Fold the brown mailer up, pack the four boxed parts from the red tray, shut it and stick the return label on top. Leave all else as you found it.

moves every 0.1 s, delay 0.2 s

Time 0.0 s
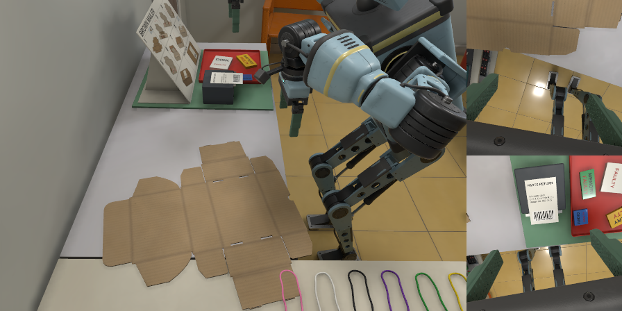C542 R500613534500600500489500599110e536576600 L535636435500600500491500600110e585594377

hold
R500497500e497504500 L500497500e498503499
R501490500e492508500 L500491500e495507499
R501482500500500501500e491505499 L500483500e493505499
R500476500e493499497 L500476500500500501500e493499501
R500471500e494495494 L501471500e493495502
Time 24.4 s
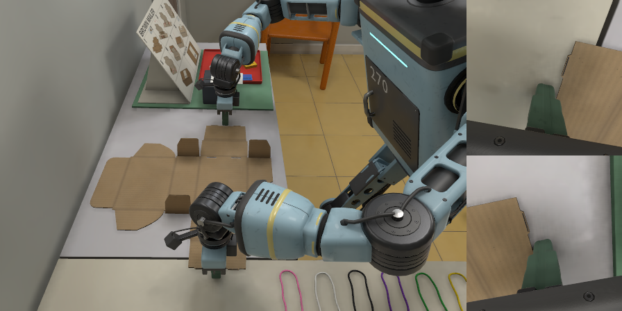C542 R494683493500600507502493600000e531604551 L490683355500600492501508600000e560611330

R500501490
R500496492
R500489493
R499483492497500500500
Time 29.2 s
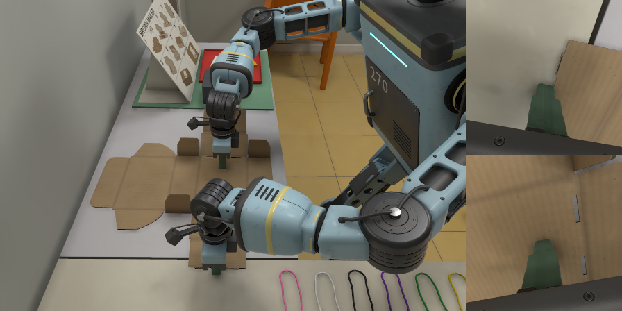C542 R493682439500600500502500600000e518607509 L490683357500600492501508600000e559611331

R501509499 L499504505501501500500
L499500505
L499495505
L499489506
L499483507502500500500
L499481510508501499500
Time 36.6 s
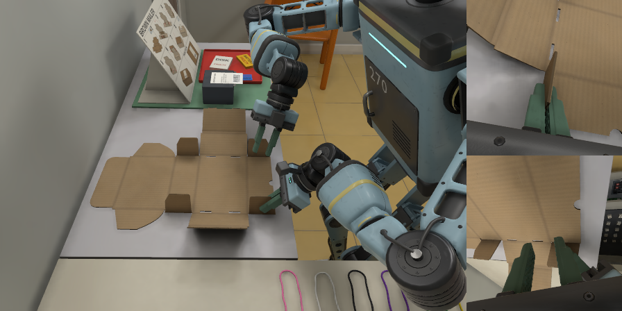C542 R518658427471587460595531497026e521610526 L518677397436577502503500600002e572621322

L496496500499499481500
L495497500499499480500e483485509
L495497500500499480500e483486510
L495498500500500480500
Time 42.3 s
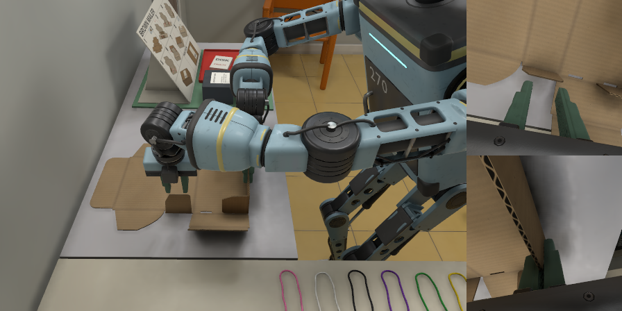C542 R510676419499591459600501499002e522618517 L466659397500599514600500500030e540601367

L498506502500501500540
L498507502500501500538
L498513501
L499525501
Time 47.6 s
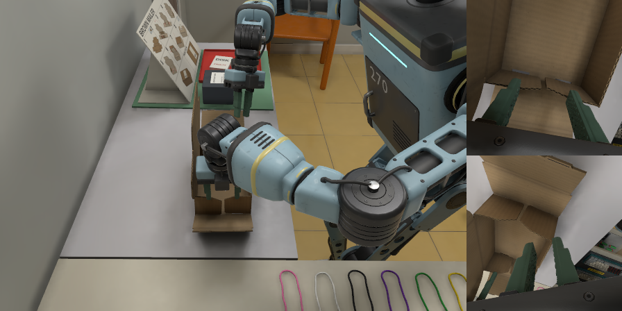C542 R505652466492591459577532556021e539600562 L494666398501599514600499502058e551607340

R486500542502477513500
R486500541502477513500
R486502539502477513500
R487511528502477513500
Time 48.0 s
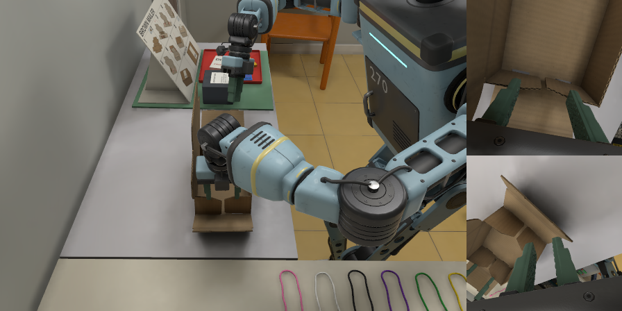C542 R499652484488590457546543578021e550599573 L494666398501599514600499502058e551607340

R488522515501477513500
R489531504501477513500
R491533498502478512500e494508495
R494522496501486508500
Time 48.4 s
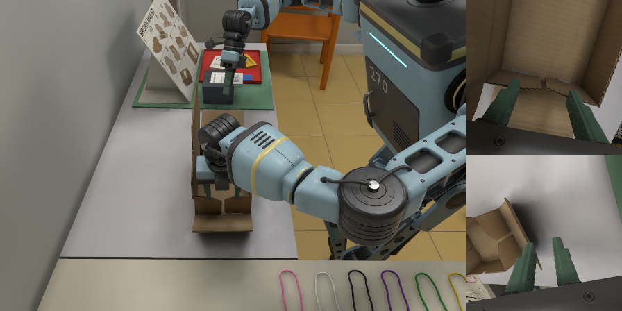C542 R494658495486588454509547588021e554601575 L494666398501599514600499502058e551607340

hold
R499501500
hold
hold
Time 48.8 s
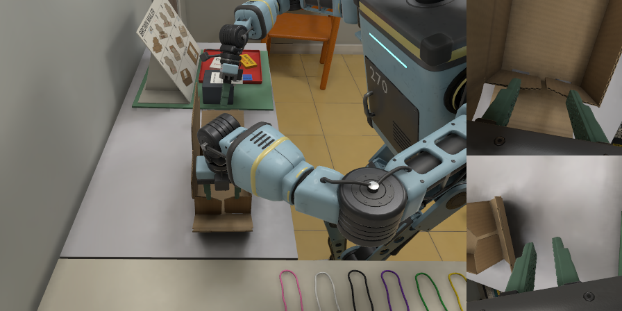C542 R492665494485587452490547588021e553602574 L494666398501599514600499502058e551607340

hold
hold
R498502500
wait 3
R499504498500500500538
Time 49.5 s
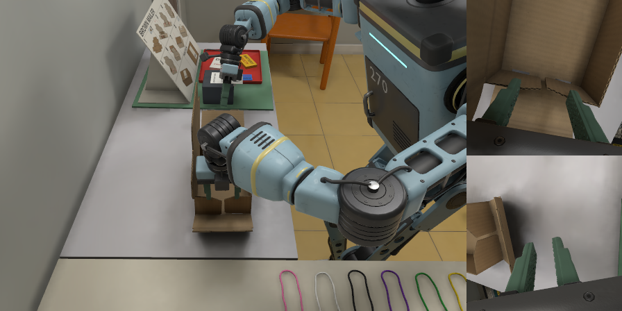C542 R492665494485587452490546588021e553602574 L494666398501599514600499502058e551607340

R499507495
R499509494
R499509494
R499508495
R499507494
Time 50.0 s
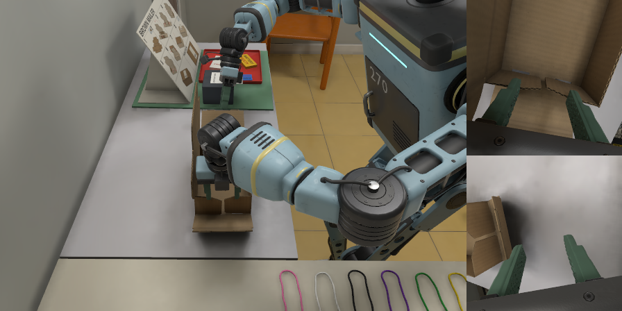C542 R492668492485587452490546588059e551604573 L494666398501599514600499502058e551607340

R499505489
R498502482
R498497470
R499493460
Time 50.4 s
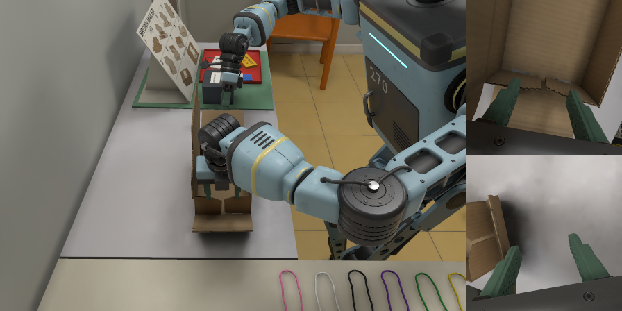C542 R492670488485587452490546588059e548605570 L494666398501599514600499502058e551607340

R500491461
R500492464500499500500
R499491471
R500492474e485497484
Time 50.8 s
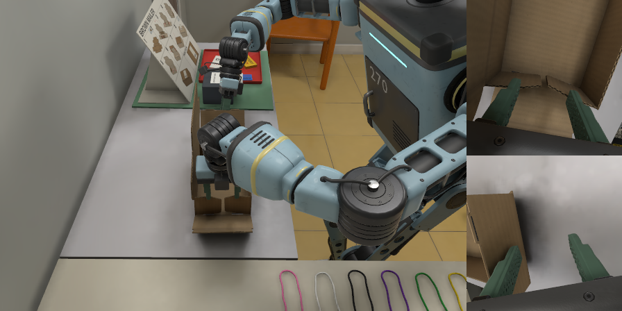C542 R492667473485587453490546588059e540607562 L493666398501599514600499502058e551607340

R500494475
R500496474
R499499474
R499500474500500501500
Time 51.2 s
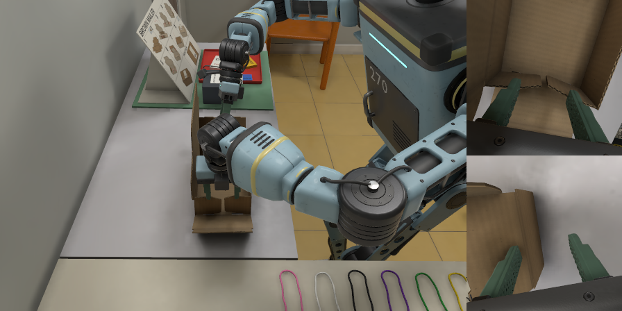C542 R492663462486587453490546588059e534606555 L493666398501599514600499502058e551607340

R496500478502500505500
R492499480503501510500
R491501482504501513500
R490504483506502514500
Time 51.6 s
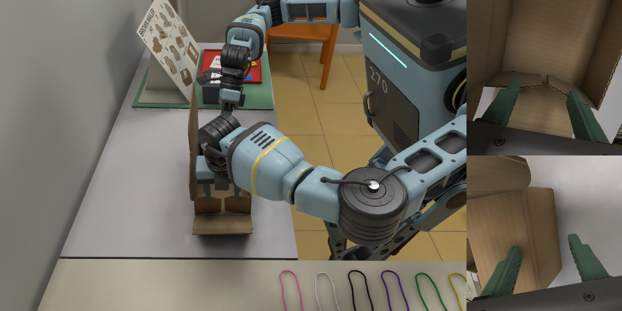C542 R492663453481587455487544589059e530607548 L493666398500599514600499502058e551607340

R490508485506503514500
R491510488507503513500
R493511495509505512500
R494511500511506511500
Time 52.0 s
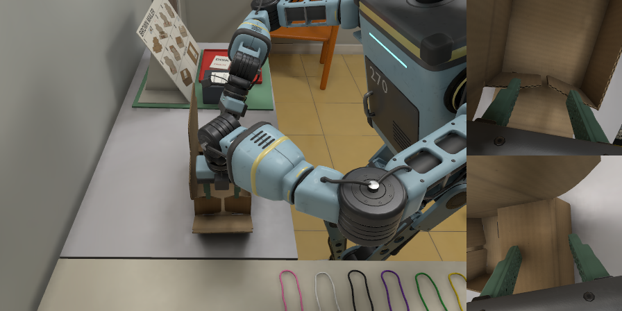C542 R488664446462584462482534593059e526609540 L493666398500599514600500502058e551607340

R496510503513507508500
R498510505513508503500
R498510505512508500500
R498510505511507500500
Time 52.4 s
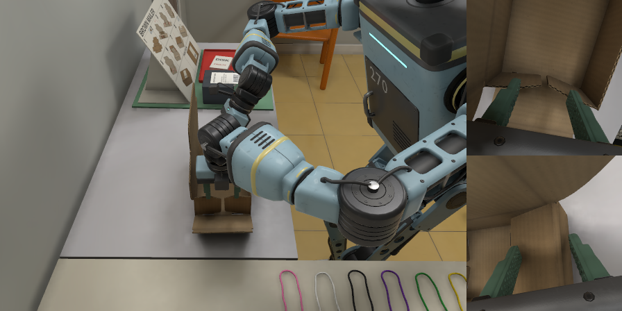C542 R487668446448583480487516598060e523611531 L493666398500599514600500502058e551607340

R499510504511507500500e494498479
R499510505511507500500
R499512508512508500500
R499515512513508500500
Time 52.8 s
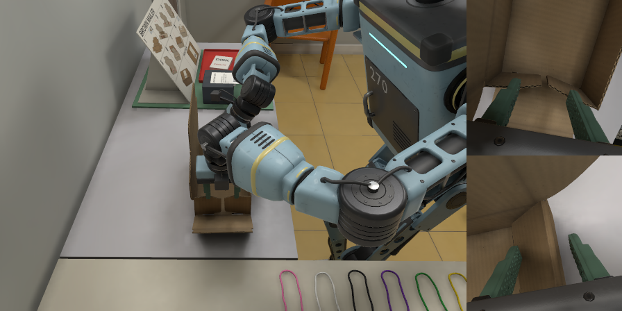C542 R486672448447585499498499600060e521611523 L493666398500599514600500502058e551607340

R499511509508505500500
hold
R499501501501500500500
hold
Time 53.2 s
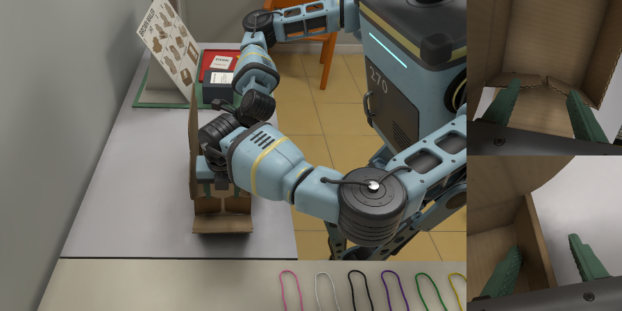C542 R486676451447583516507486599060e520612518 L493666398500599514600500502058e551607340

hold
R499501500500500499460
R499501500500500499460
R499501500500500500460
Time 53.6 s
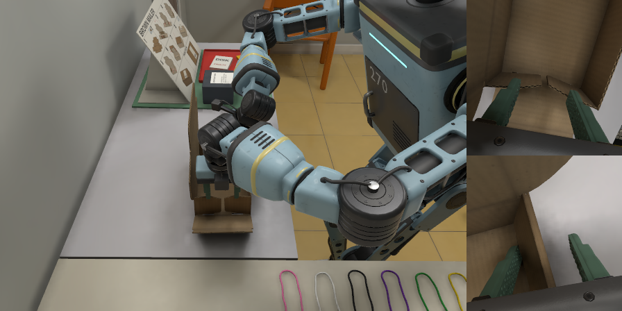C542 R486676451447583516507485599060e520612517 L493666398500599514600500502058e551607340

hold
hold
R499501500500500500460
R500500500500500500469
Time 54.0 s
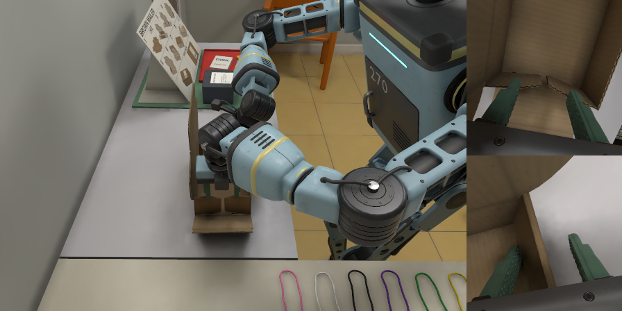C542 R486676451447583516507485599047e520612517 L493666398500599514600500502058e551607340

hold
hold
R498503501
hold
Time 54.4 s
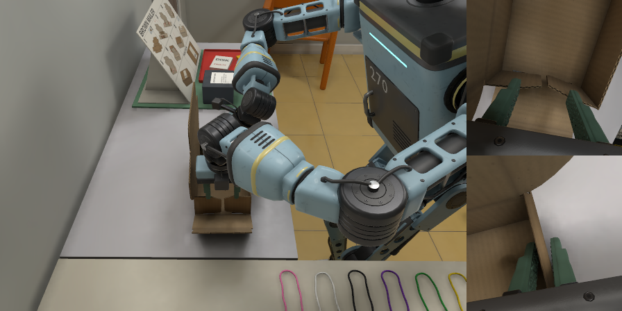C542 R487675451447584512505488599016e520612519 L493666398500599514600500502058e551607340

hold
hold
R497503499500500500500
R497503498495497500500
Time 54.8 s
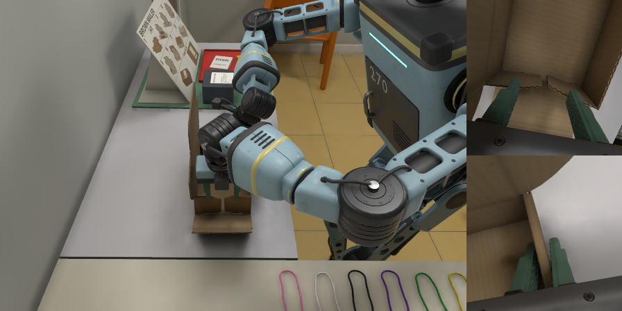C542 R487676451447584512504488599015e520612519 L493666398500599514600500502058e551607340

R497503498493496500492
R498503498493496500496
R498504498
R498507499
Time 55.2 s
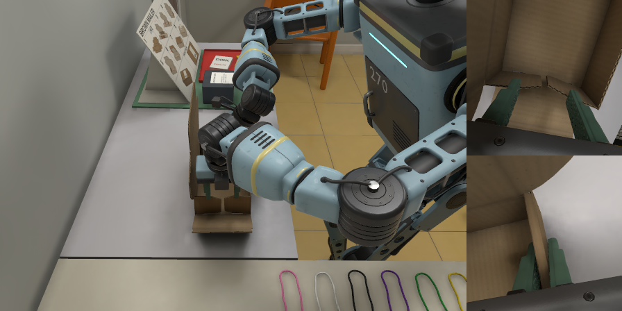C542 R487676451447585501498498600009e522612526 L493666398500599514600500502058e551607340

R499511499500500500500
R499515499
R499518499
R499519499
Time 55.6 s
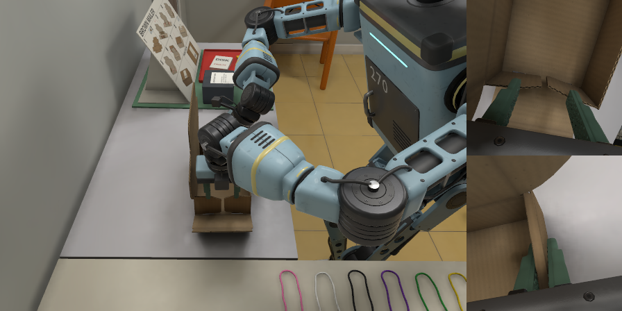C542 R486677451446584498498500600010e522613526 L493666399500599514600500502058e551607340

R500521499500499499496
R499522498500499499508
R499521498
hold
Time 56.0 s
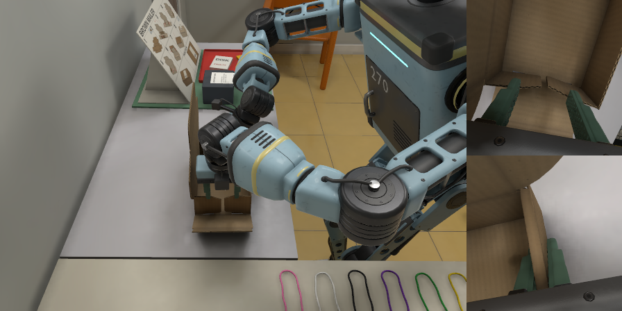C542 R486679451447585499498499600009e522614525 L493666399500599514600500502059e551607340

hold
hold
hold
R498519499500499502534 L506487496501496497500
L511467491502492496500e506483484
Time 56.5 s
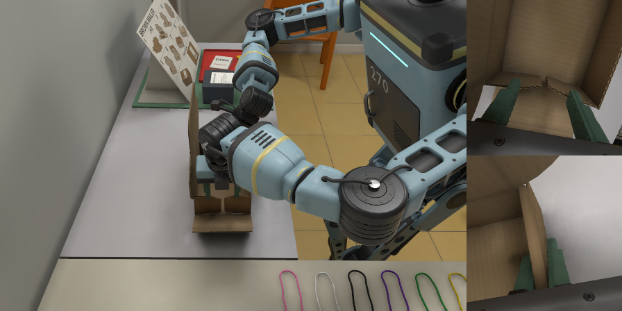C542 R487680451448586499498500600009e522614525 L493666399500599514600500502059e551607340

L511464484504485496500
R497518501502501503500 L512479479505480495500
R497518505506504503500 L510490475506477494500
R497518508510506504500 L507493474507477494500
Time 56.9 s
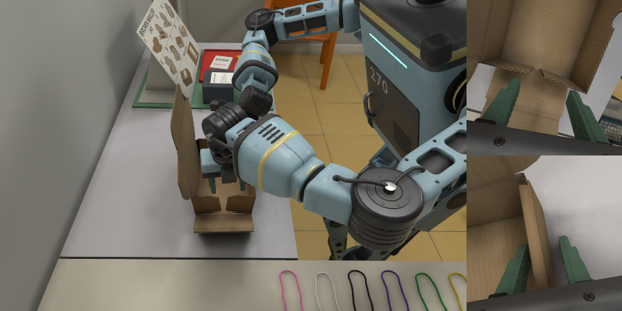C542 R487680450450586497496502600043e522614526 L499655394502598518598495518058e556602331

R497518510512507505500 L502496470507477494500
R497518510511508505500 L498498467506477495500
R497518508508506504500 L496500465506476495500
L496501466506477494500e519498484
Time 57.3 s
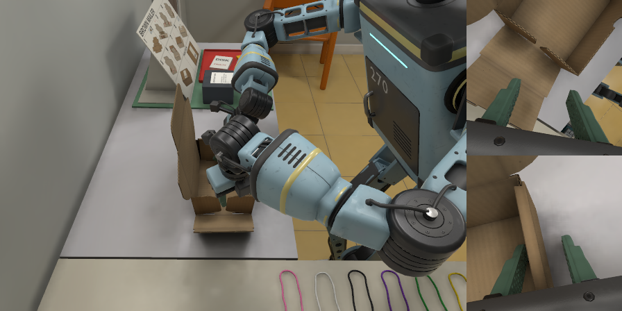C542 R487680452450586509502491600043e521614521 L502651382502596529585484549058e565603321

L494500466507477494500
L494499466506477495500
L495502466506477495500
L495503467506477495500
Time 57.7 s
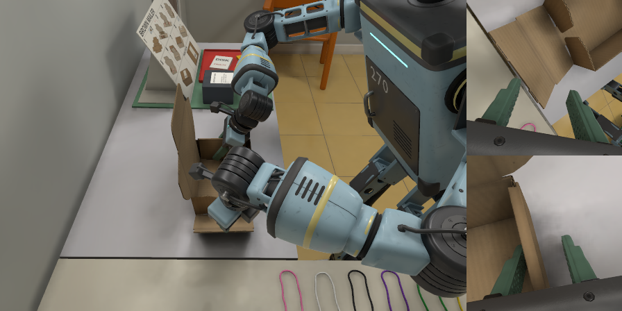C542 R487680453450586513504488599043e521614521 L500651367497593538562472574058e573602315

L493511476506477495500
L491521487506477495500
L489532497506477494500
L489534502506478495500e501511502
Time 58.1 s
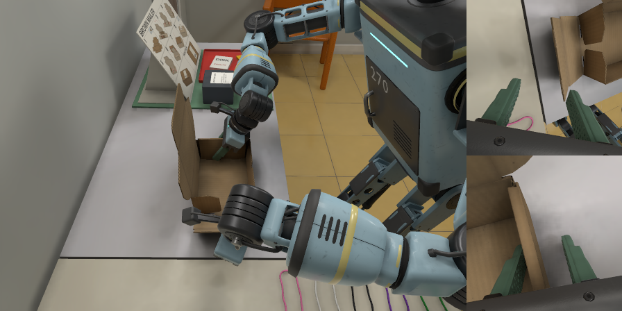C542 R487680453450586513504488599043e521614521 L499653355490589544531461587058e579605312

L492524503504487497500
L496509500501495499500
hold
hold
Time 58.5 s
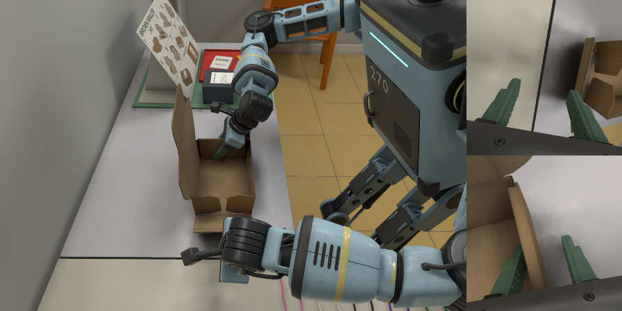C542 R487680453450586513504488599043e521614520 L495664356484587547506453588058e579608312

L498502500500501500500
hold
R496514503 L498503501500500500503
R495510503503501504500 L498507503
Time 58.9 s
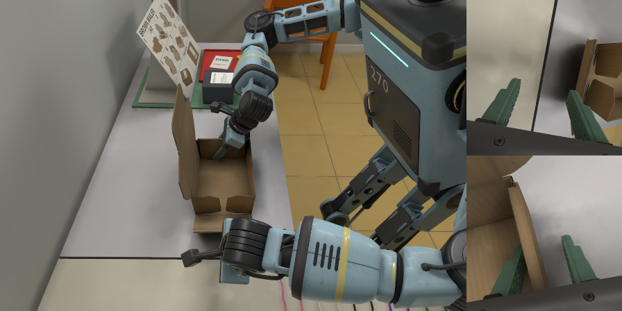C542 R487680453450586513505488599043e521614520 L496664356483587547506454588058e579608312

R494507503 L499510505
L499510506
L498510506500499500500
L498510506
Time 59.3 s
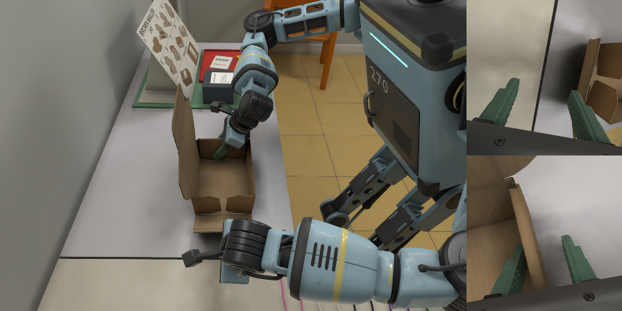C542 R487679453449585514505487599043e521613520 L496667357483587547506454588061e579610313

L499507508
L498500512
L497496521
L496496533
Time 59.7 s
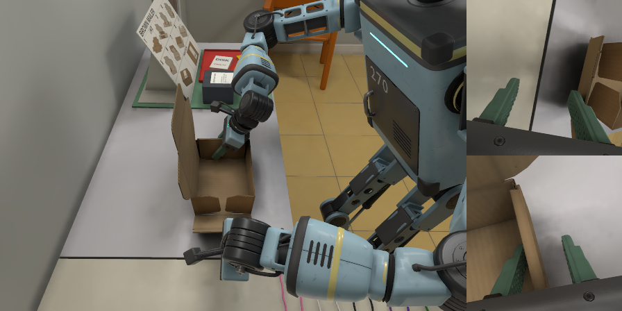C542 R486679453449585514505487599043e521613520 L495669361483587546505454588061e578611314

L497496539
R497511503502500502500 L498496539
L497493530e489496506
L497493525
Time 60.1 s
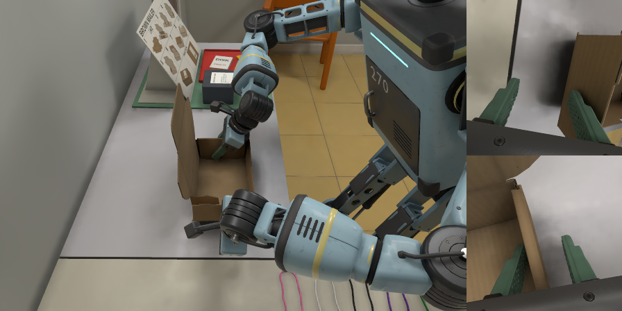C542 R486679453449585514505486599043e521613520 L495666375483587546505454588061e574611317

L497495524
L497496523
L497498524
L497501524
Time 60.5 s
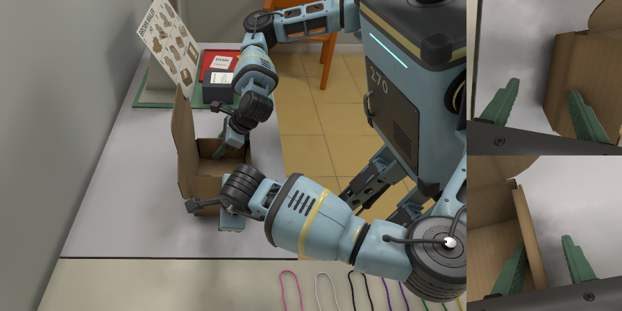C542 R486679453449585514505486599043e521613520 L494663386483587546505454589061e569610320

L496502523499500503500
L492500519498499508500
L490500518496499512500
L489503517494498513500e494498505
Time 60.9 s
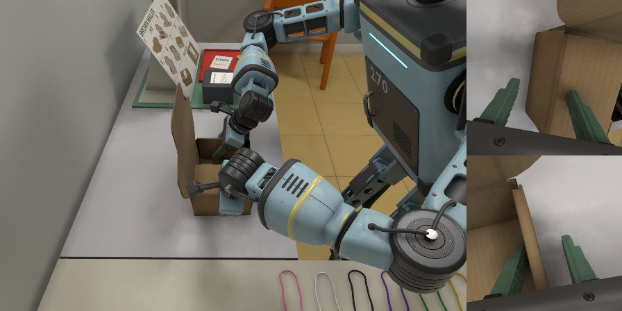C542 R486679453449585514505486599043e521613520 L493662395478587545507456589061e566611323

L489506516493498513500
L489509513493498513500
L491512508492496512500
L493512502489494511500
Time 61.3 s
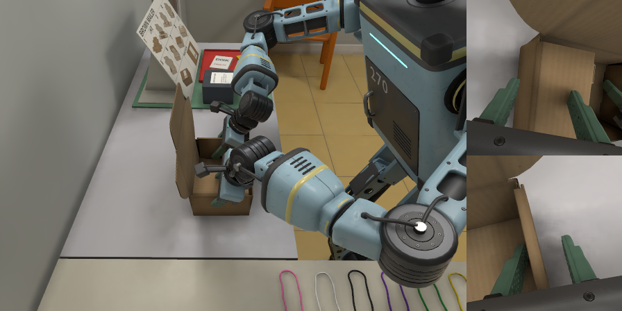C542 R486679453449585514505486599043e521613520 L489664401460584536512466593061e564611325

L495511498487493508500
L497511495486492504500
L498510494487492501500
L498510495488493500500
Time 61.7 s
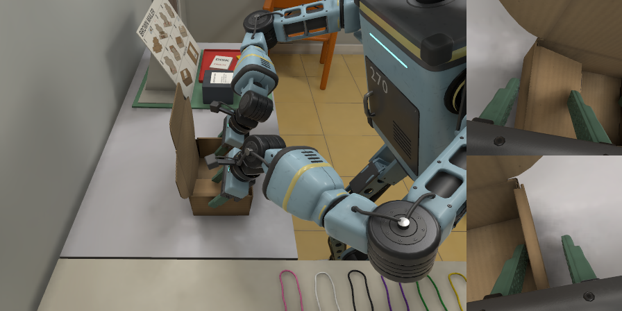C542 R486679453449585514505486599043e521613520 L488668401447583517506484599061e561613329

L499510495489493499500
L499510496489493499500e489499515
L499512493489493499500e489499516
L499515489487492499500
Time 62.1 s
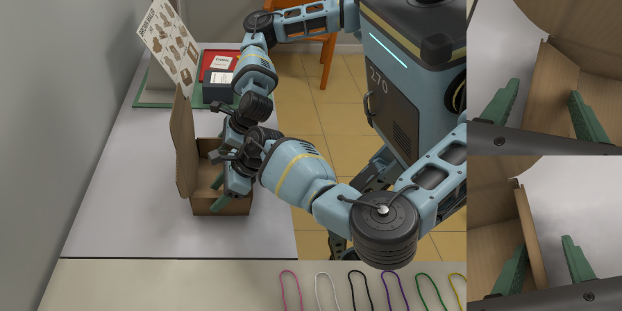C542 R486679453449585515505486599043e521613520 L488671400447585497496501600061e556613335

L500514489489493499500
L500508494
hold
hold
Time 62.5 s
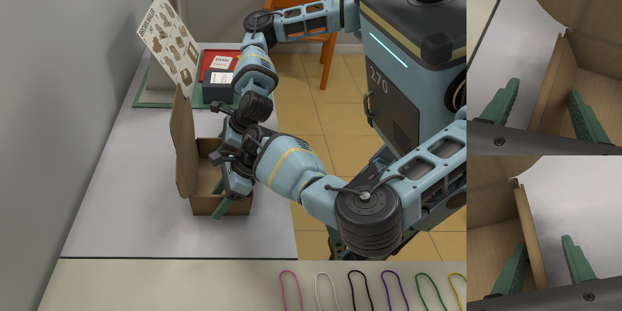C542 R486679453449585514505486599043e521613520 L488676396448583481487514598061e553614340

hold
L499501499500500500460
L499501499500500500460
L498501499499500499460
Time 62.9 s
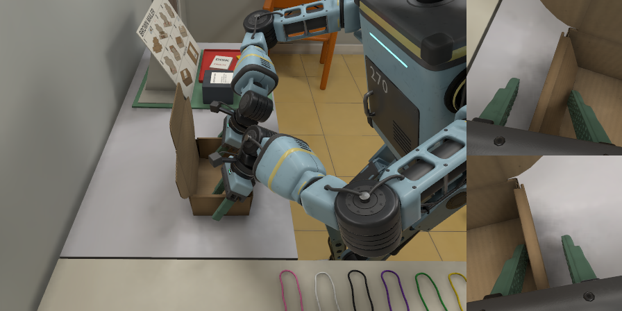C542 R486679453449585514505486599043e521613520 L488676396448583481487514598055e553614340

L498500499499500499468
hold
L499502499499499500500
hold
